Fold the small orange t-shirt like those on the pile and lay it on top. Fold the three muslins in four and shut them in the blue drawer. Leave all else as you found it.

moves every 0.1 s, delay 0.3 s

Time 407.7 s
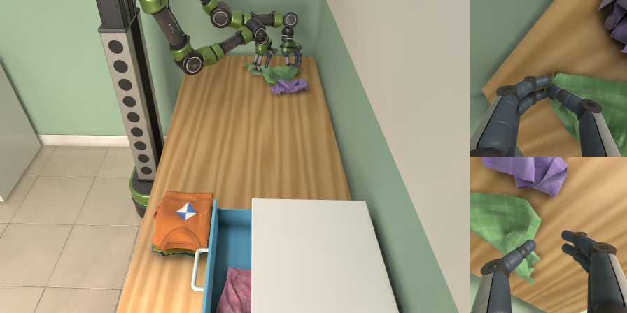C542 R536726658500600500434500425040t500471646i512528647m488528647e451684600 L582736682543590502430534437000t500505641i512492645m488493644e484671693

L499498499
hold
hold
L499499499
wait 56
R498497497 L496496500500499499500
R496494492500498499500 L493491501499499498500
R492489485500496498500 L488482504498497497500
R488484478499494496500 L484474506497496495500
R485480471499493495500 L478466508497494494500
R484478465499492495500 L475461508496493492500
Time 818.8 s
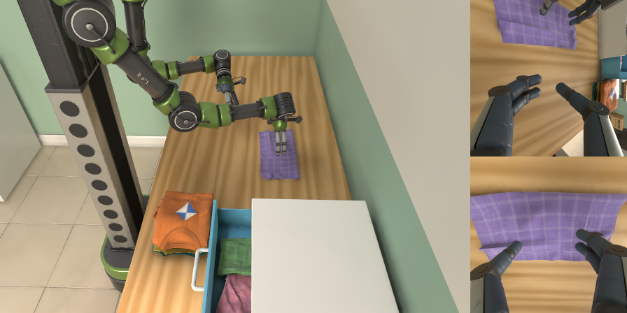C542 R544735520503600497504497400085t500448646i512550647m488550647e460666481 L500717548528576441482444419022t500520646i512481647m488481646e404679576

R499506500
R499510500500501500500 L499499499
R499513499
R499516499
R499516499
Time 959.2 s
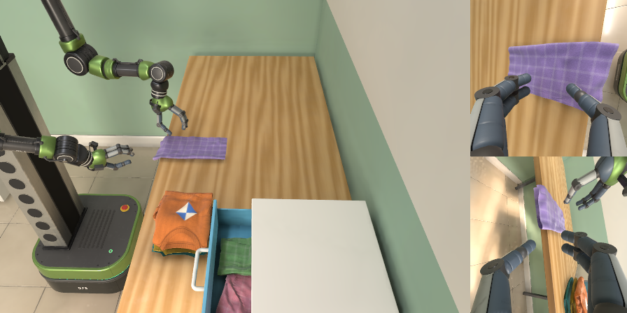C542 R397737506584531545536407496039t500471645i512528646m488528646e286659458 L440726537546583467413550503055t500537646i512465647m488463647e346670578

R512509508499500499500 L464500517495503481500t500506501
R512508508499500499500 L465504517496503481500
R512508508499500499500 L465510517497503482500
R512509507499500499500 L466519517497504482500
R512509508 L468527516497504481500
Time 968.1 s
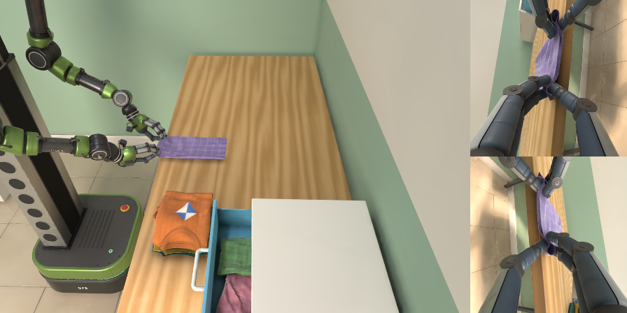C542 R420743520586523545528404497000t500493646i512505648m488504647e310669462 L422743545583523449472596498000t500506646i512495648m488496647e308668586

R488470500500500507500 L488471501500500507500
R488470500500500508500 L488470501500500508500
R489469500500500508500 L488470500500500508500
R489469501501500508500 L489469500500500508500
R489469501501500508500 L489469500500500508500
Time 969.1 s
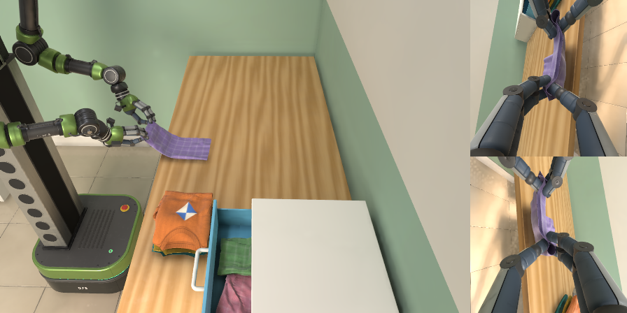C542 R411722520580539545546411496000t500493646i512505648m488503647e299665457 L413722546577539449454589499000t500506646i512495647m488496647e296663588

L497493500500501502500
R498497500
hold
hold
hold
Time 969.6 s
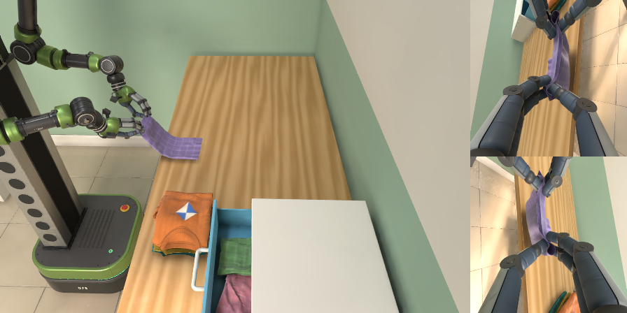C542 R409715520577545545552415496000t500493646i512505648m488503647e298665456 L410714546573545449448585500000t500506646i512495647m488496647e294663588

R495499501 L495499500
R489498501500500499500 L489498501500500499500
R482497501 L482497501500500498500
R478496500500500498500 L478496501
R477496500 L478496500500500498500
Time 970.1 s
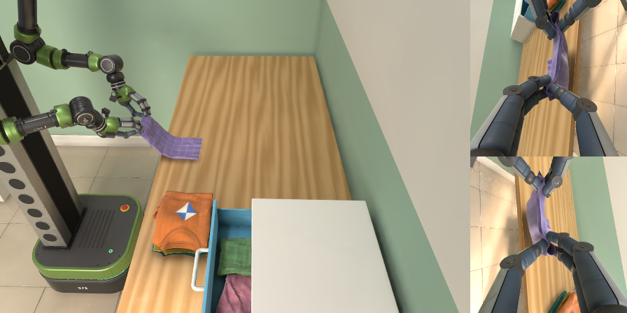C542 R408714520577545545552415496000t500493646i512505648m488503647e298664456 L409714546573545449447585500000t500506646i512495647m488496647e294663588

R482495501 L482495500
R490496500 L490496500
R500495501 L500496501500500501500
R511493500501500503500 L511493500500500503500
R520491500501500505500 L520491500500500505500
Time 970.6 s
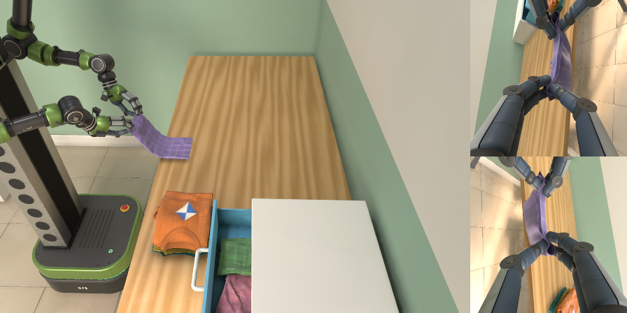C542 R400713520578544545551414496000t500493646i512505648m488503647e293661449 L401712546574544449449586500000t500506646i512495647m488496647e287658591

R528491499500500507500 L527491499500500507500
R533492499500500508500 L533492499500500508500
R536494498500500509500 L536493498500500509500
R537495498500500510500 L537495498500500510500
R537498498500500512500 L537498498501500512500
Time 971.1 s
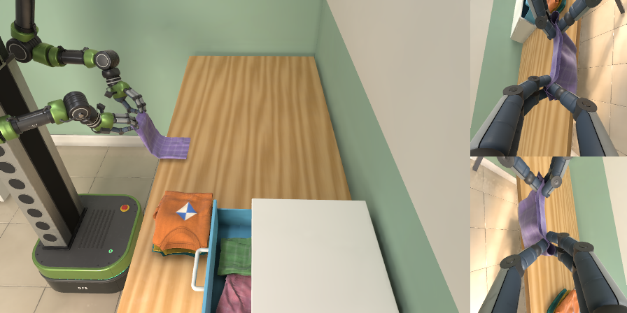C542 R406710520576547545555417495000t500493646i512505648m488503647e296663454 L407710546572548449444583500000t500506646i512495647m488496647e291661589

R537501498500500513500 L537501498501500513500
R536505498500500514500 L536505498501500514500
R535508498500500515500 L535508498500500515500
R534512498500500515500 L534512498500500515500
R532515498501500516500 L532515498501500516500
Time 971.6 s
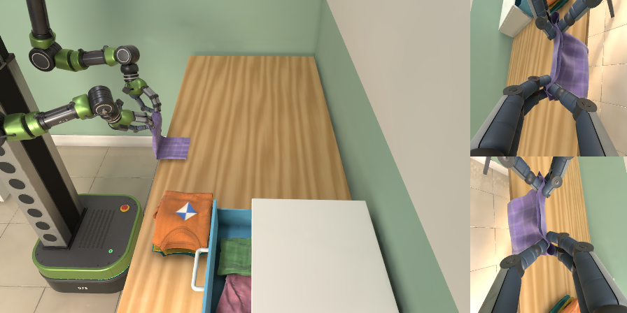C542 R421709519567559545568427495000t500493646i512505648m488503647e312669466 L423709545563559450432573500000t500506646i512495647m488496647e312669585

R530519498501500516500 L530519498501500516500
R528522498501500516500 L528521498501500516500
R525525498500500517500 L525524499501500517500
R522526499500500517500 L522526499501500517500
R518525499500500516500 L518526499501500516500
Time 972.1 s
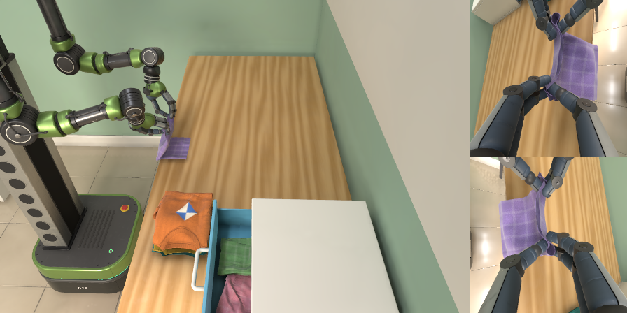C542 R435716519552572546583444494000t500493646i512505648m488503647e334671473 L436716544548572450417556501000t500506646i512495647m488496647e336671582

R515523499500500514500 L514524499501500514500
R510518499500500510500 L510518500500500510500
R505513499500500507500 L505512500500500507500
L502506500
hold
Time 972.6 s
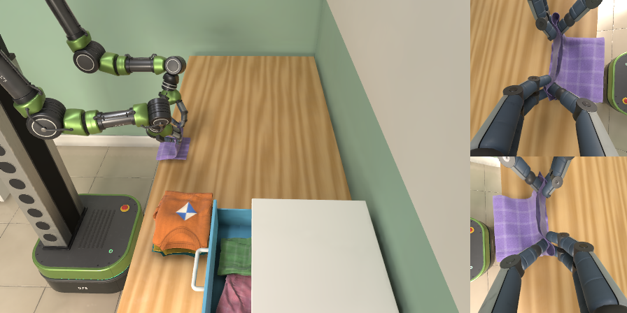C542 R443727518535581547593464494000t500494646i512505648m488503647e354668476 L445727544531581451407536501000t500506646i512496647m488496647e356668579

hold
hold
hold
R499497500500500499500 L498497500500500499500
R497494500500500497500 L496494500500500497500
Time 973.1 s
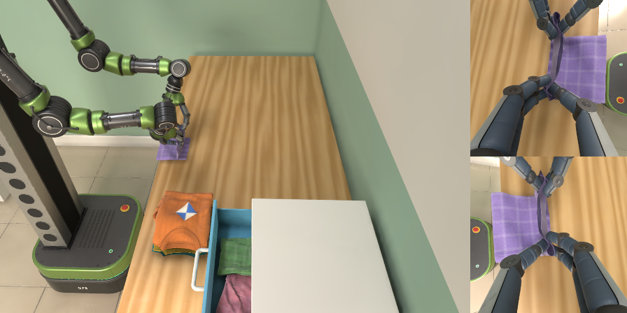C542 R444729518531583547595468494000t500494646i512505648m488503647e359666477 L446729544527583451405532501000t500506646i512496647m488496647e362667579

R492488500500500494500 L491488500500500494500
R487483500500500491500 L487483500500500490500
R483479501500500487500 L482479500500500487500
R478477501499500485500 L478477500499500485500
R475477501499500485500 L475477501499500485500
R473479501500500486500 L473479501499500486500
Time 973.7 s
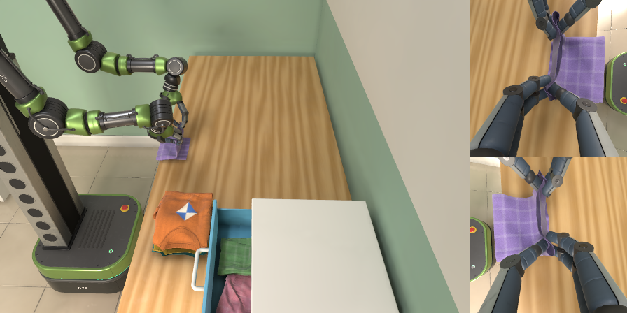C542 R442726518535581547593463494000t500494646i512505648m488503647e354668476 L444726544532581451407537501000t500506646i512496647m488496647e356668580

R471482501500500486500 L471482501499500486500
R469485501500500486500 L469485501500500486500
R467488501500500486500 L467488501500500487500
R466490501500500487500 L466490501499500487500
R465493501500500488500 L465493501499500488500
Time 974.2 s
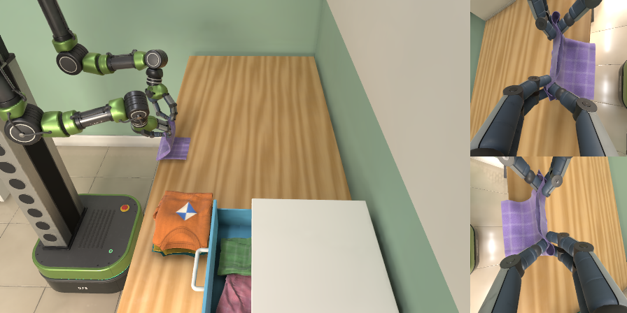C542 R433718518551573546583445494000t500494646i512505648m488503647e335671473 L434717544548572450417555501000t500506646i512496647m488496647e337671581

R465496501500500488500 L465496501499500488500
R465499501500500490500 L465499501500500489500
R466502500500500491500 L466502501500500491500
R470508500500500492500 L470508501500500492500
R475514500500500494500 L475515501499500494500
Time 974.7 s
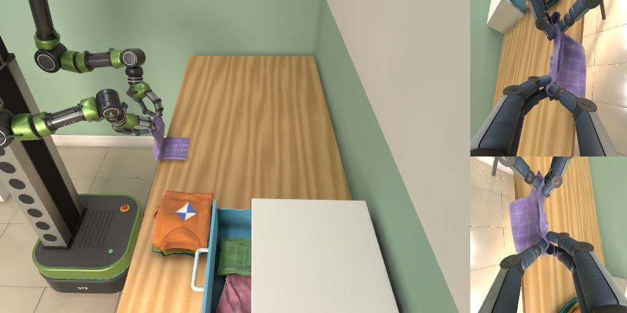C542 R419714519564562545572430495000t500493646i512505648m488503647e314670467 L421713544560562450428570500000t500506646i512496647m488496647e315669584

R484522501500500498500 L484522500499500498500
R494527500500500503500 L494527500500500503500
R507527500500499508500 L507527500500500508500
R519524500501500512500 L518524500501500512500
R527518499501500514500 L527518499501500515500
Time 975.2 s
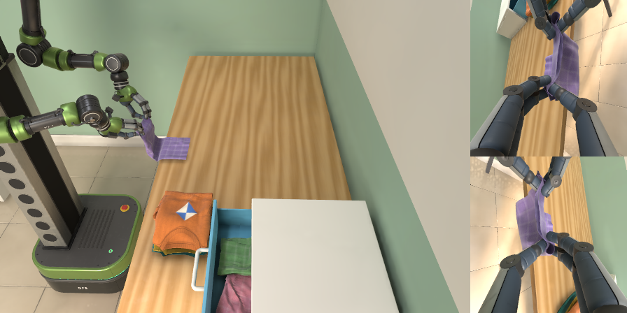C542 R408717519570556545564424495000t500493646i512505648m488503647e301666460 L410717545566555449436577500000t500506646i512496647m488496647e300665588

R530512499501500516500 L531512499501500516500
R530507499500500515500 L530507499501500515500
R527503499500500514500 L527503499500500514500
R521501499500500510500 L521501500500500510500
R514499499500500507500 L514499500500500507500
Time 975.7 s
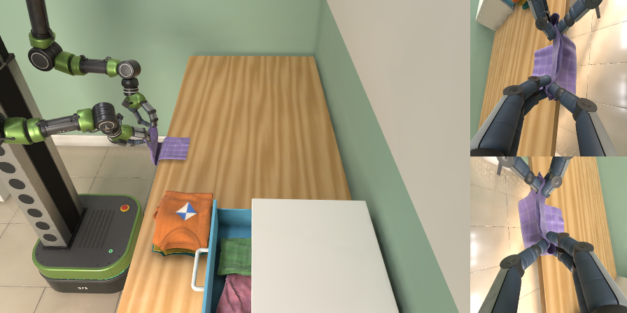C542 R415727519560565546575435494000t500494646i512505648m488503647e313670466 L416727545556566450424565500000t500506646i512496647m488496647e313669585

hold
R502499500 L502499499
hold
hold
hold
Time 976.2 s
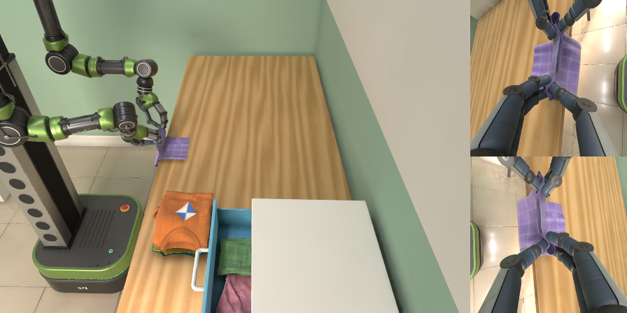C542 R423728519550573546584446494000t500494646i512505648m488503647e326671471 L425728544547573450416554501000t500506646i512496647m488496647e328671583

R502500500500500501500 L502499500500500502500
R505500500500500503500 L506500500500500503500
R511501500500500506500 L513500500501500506500
R517502499500500508500 L519502500501500508500
R523504499500500511500 L524504499501500511500
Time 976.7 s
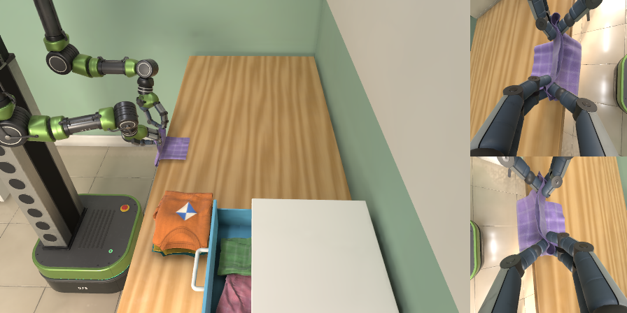C542 R423728519550573546584447494000t500494646i512505648m488503647e327671471 L425728544546573450415553501000t500506646i512496647m488496647e329671582

R526506499500500513500 L527507499500500512500
R527509499500500513500 L527509499500500513500
R526512499501500513500 L526512499500500513500
R524514499501500513500 L524514499501500514500
R522516499500500514500 L523516500501500513500
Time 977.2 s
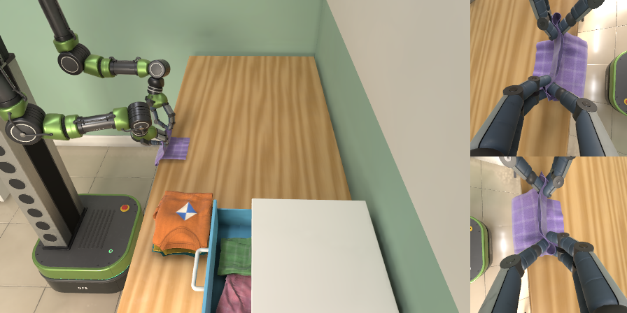C542 R431730518541579546590457494000t500494646i512505648m488503647e340671474 L433730544537579451410543501000t500506646i512496647m488496647e343671581

R520517499500500513500 L520517500501500513500
R517517499500500511500 L516517500501500511500
R511514499500500508500 L511514500501500508500
R506510499500500506500 L506510500500500506500
R502505500 L502505500500500503500
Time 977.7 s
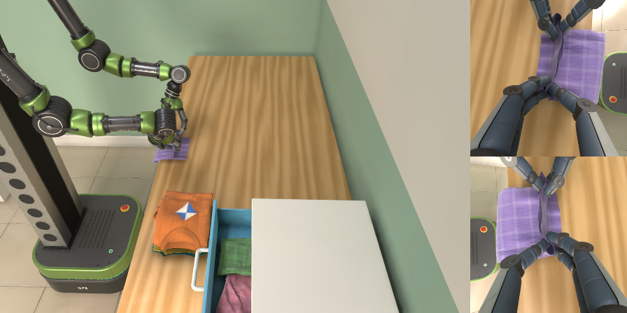C542 R441737518525585547597476494000t500494646i512505648m488503647e361665477 L443736544521585451403525501000t500506646i512496647m488496647e364666579

hold
R499500500
hold
hold
R500502500 L500502499
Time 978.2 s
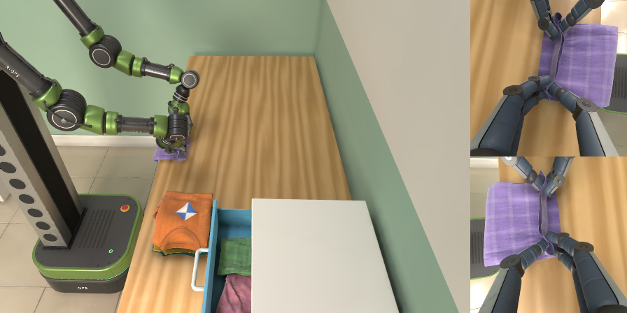C542 R444741518517586547598484494000t500494646i512505648m488503647e371661478 L446741544514586451401516501000t500506646i512496647m488496647e374662578

R500504500 L500504499
R500506500 L500506500
R500505500 L500505500
R501503500 L501503500
R503502500 L503501500
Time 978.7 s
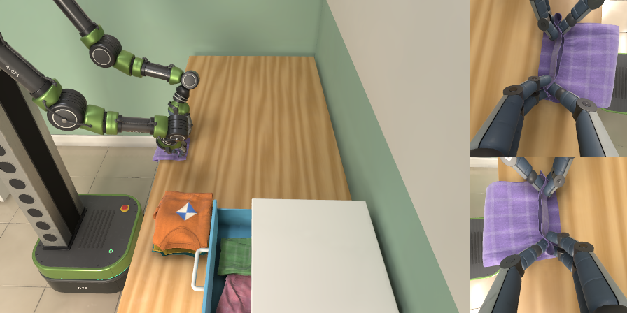C542 R444742518517586547598484494000t500494646i512505648m488503647e371661478 L446742543514586452401516501000t500506646i512496647m488496647e375661578

R505501499 L506500500
R508500499 L508500500
R509500499 L509500500t500480490i500516492m500515493
R508500500 L509500500t500479489m500516492
R506498500 L506498500t500477487i500518490m500517491
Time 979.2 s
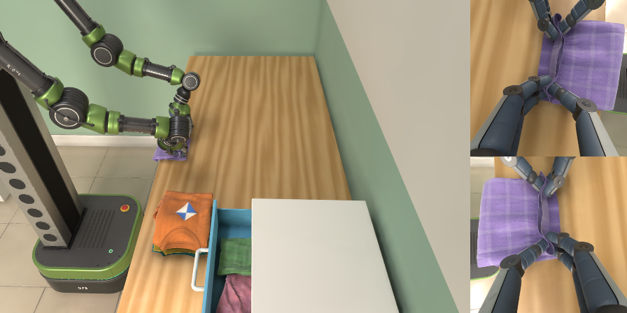C542 R445743518517586547598484494000t500494646i512505648m488503647e373660478 L447743543514586451401516501000t500506646i512496647m488496647e377660578

R503496500t500525486i500479489m500481490 L503495500i500519490m500518491
R502495500t500515491i500488493m500490494 L502495499t500486492i500510494m500509495
R502496500t500496497i500505497m500508498 L502495499t500505498i500493499m500493499
R502497500t500487499i500516499m500513499 L501497499500500501500t500513499i500481500m500481500
R503498500500499501500t500480501i500519500m500520500 L502498500t500516500i500482500
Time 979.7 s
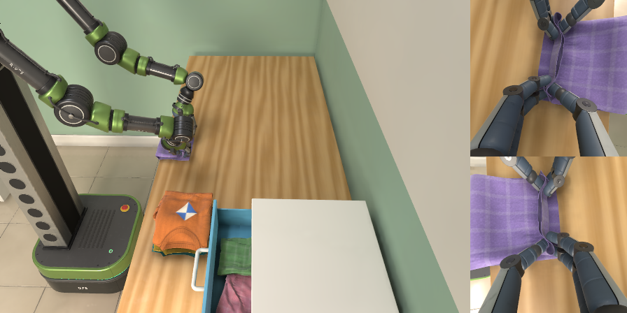C542 R448743518517586547599484494000t500494646i512505648m488503647e377658479 L450743543514586452401516501000t500506646i512496647m488496647e380658578

R503498499i500517501m500517501 L503499500t500517501i500484500m500484500
R503498499t500491500i500508500m500510500 L503499500500501501500t500510501i500493500m500493500
R502499500t500498500 L503499500
R502499500500500501500 L503498500t500501500
R503498500 L502499500
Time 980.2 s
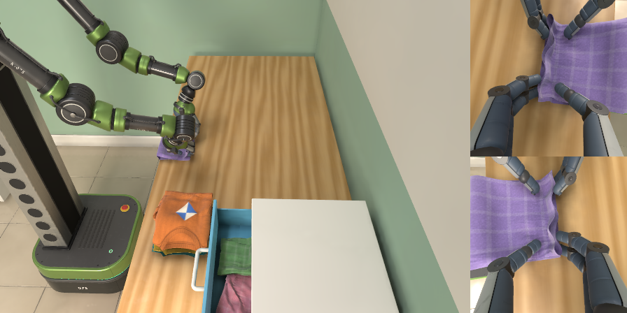C542 R450742518516587547599485494027t500477646i512522647m488521646e379656479 L452742543513587452401515501025t500520645i512479647m488479647e382657577

R503498500 L502498500
R503499500500499501500 L502498500500500501500
R502499500 L503498500
R503498499 L503499500
R502498499 L502499500
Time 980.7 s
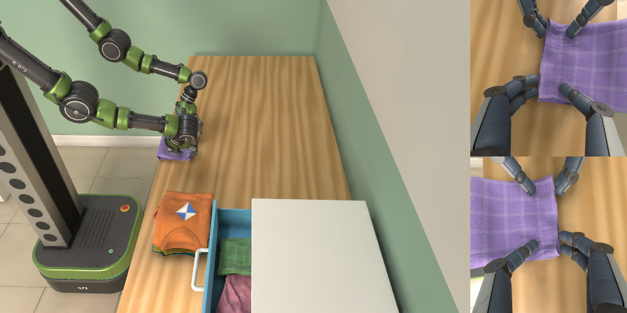C542 R451742518515587547599486494032t500475646i512524646m488524646e382654479 L453742543512587451401515502032t500525645i512476647m488476647e385655577

hold
R500499500
hold
L499499500
hold
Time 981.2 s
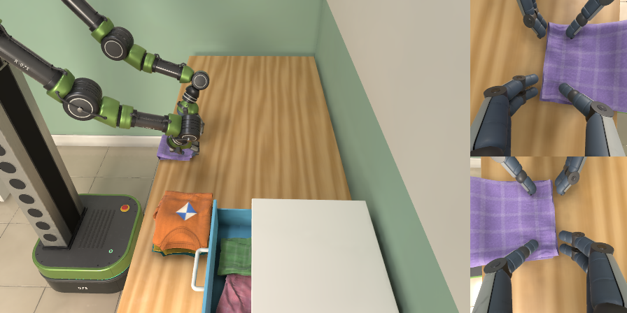C542 R453741518514587548599487495032t500475646i512524646m488524646e385652479 L455741543511587451401514502032t500525645i512476647m488476647e388653577

hold
hold
R498498500500499495500 L498499499500501496500
R497498501499499491500 L496499498500502491500
R495499501499499486500 L495500498500501486500
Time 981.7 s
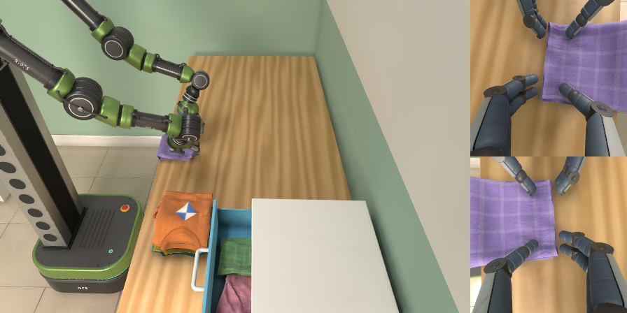C542 R453742518514587547599487495032t500475646i512524646m488524646e385652480 L455741543511587451401514502032t500525645i512476647m488476647e388653577

R495499501499500484500 L494500499500501483500
R495500501500500485500 L495500500500500485500
R496501500500500489500 L496500500500500489500
R496501500500500493500 L497501500
R495501500 L496501500500500497500
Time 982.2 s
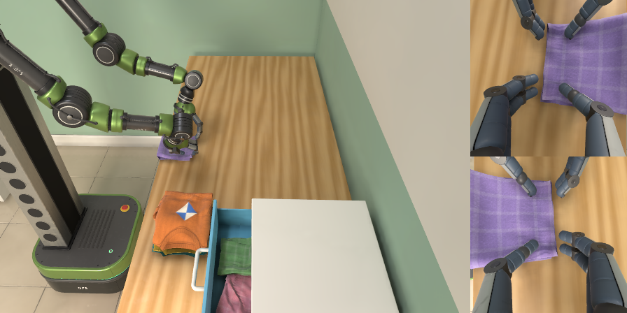C542 R452741518527584547596472497032t500475646i512524646m488524646e375659479 L454742543523584451404529504032t500525645i512476647m488476647e378659577

R493500500 L493500500
R490500500 L489499500
R488499500 L487499501
R489499500 L489499501t500501501
R492499500 L492500500
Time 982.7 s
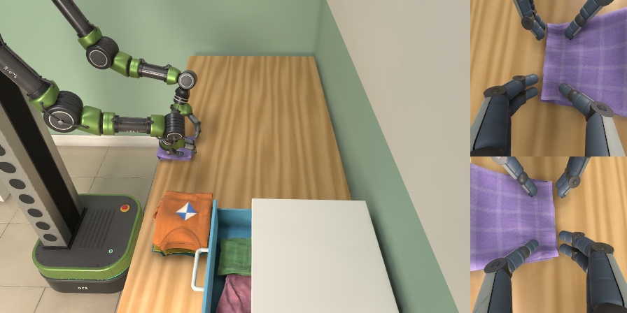C542 R451742518533582547593464497032t500475645i512524646m488524646e368663478 L453742543529582451407536504031t500524645i512476647m488476647e371663578

L496500500
hold
Lt500501500
hold
hold
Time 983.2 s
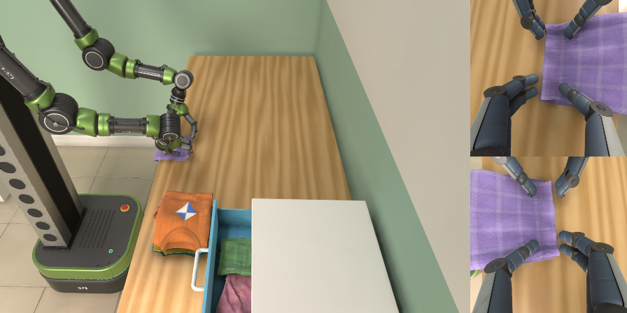C542 R447742518533582547593464497032t500475646i512524646m488524646e364664478 L449742543530582451407536504031t500524646i512476647m488476647e367665578

R499496500500500499500 Lt500502500
R498491500500500498500t500495500i500504500m500504500
R496484500500500495500t500493500i500506500m500506500
R492478500499501492500
R484477499497501488500
R476478497496502485500 Lt500502501
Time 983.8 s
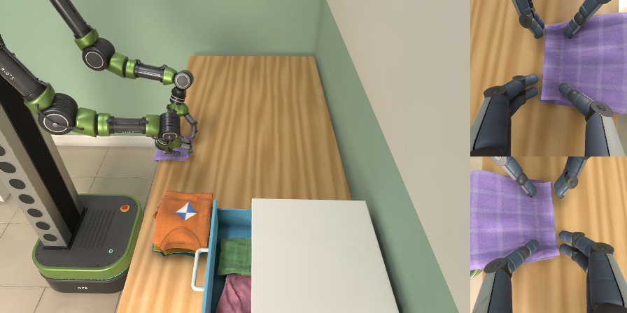C542 R447741518534582547593463497033t500474646i512525646m488525646e363665477 L449742543529582451407536504031t500524645i512476647m488476647e367665578

R468482496495502483500
R464486495495503482500 Lt500503501
R463492497495504482500
R464496498495504483500
R464499501495505483500
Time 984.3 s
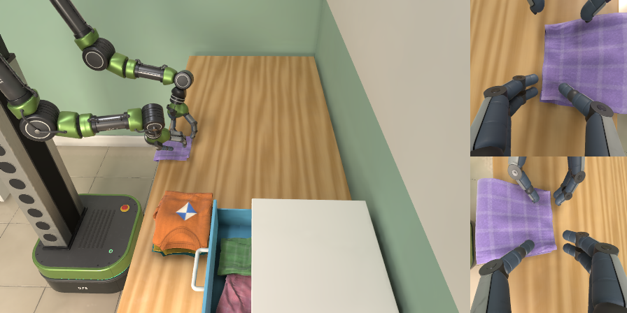C542 R441732517548577542586448497044t500468646i512530647m488530646e345670475 L449742543529582451407536504031t500525645i512476647m488476647e367665578

R464500503495505483500
R464502506495506483500
R465503507495506483500
R468505510495506483500 Lt500502500
R470506512495507484500
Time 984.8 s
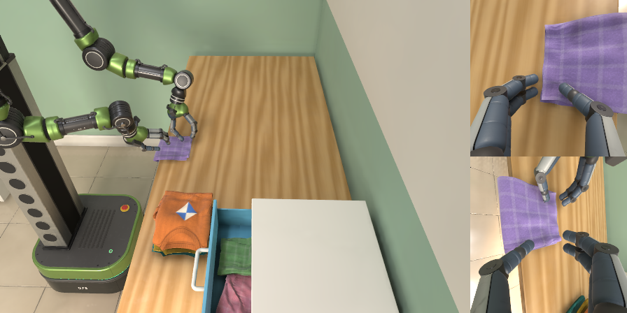C542 R427731517568566533570429497045t500468646i512530647m488530646e321671468 L449742543529582451407536504032t500525646i512476647m488476647e367665578

R472512515495507484500
R474519517495508484500
R478526519495508485500
R484529521496508486500
R495529520497506489500
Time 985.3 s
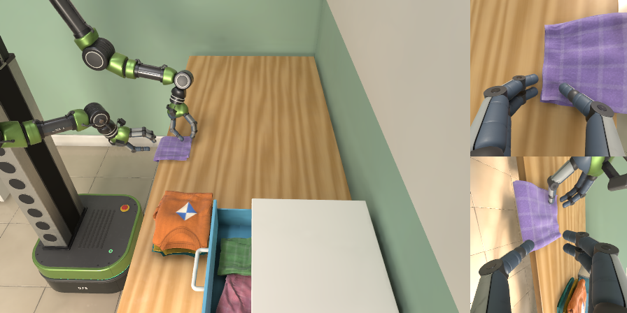C542 R414733521584550520551414498045t500468646i512530647m488530646e311668457 L449742543529582451407536504032t500525645i512476647m488476647e367665578

R504526519498505492500
R509520514499503495500
R508514509
R504507504500501499500
R501503501 Lt500502501
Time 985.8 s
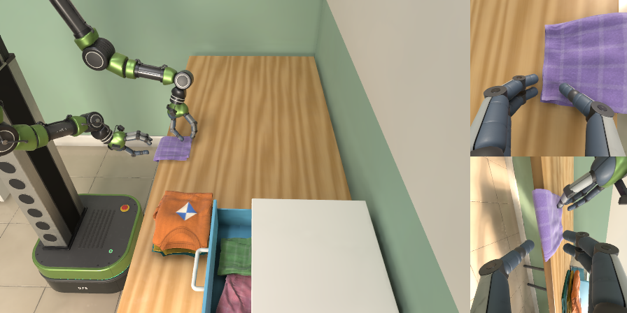C542 R410744528594534508534406499045t500468646i512530647m488530646e321670459 L449742543529582451407536504032t500525645i512476647m488476647e367665578

R500500501
hold
hold
hold
R506500501500501500500t500497500i500503500m500503500
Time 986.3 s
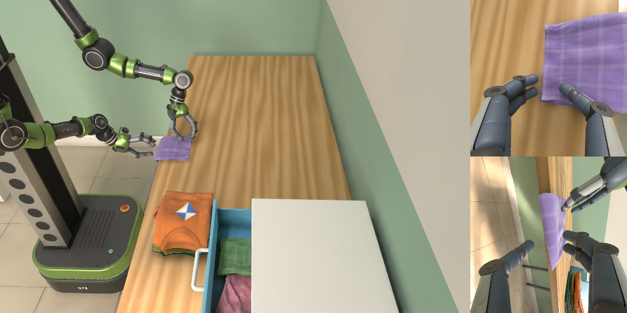C542 R412747531595532506532405499045t500468646i512530647m488530646e324671464 L449742543529582451407536504032t500525646i512476647m488476647e367665578

R513501502499502500500
R520502504499503500500t500498500
R523502504498504500500
R522501504499504500500
R518499502499504500500
R511495501499503500500
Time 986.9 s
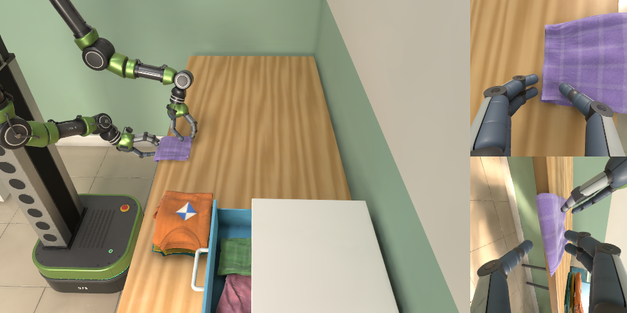C542 R417748531595532504532405499049t500466646i512533647m488533646e326671467 L449742543529582451407536504032t500525646i512476647m488476647e367665578

R505491501499503500500
R499489500t500504499i500497500m500498500
R496489500t500503500m500497500
R495489500t500504500
R496489500t500510498i500492499m500492499
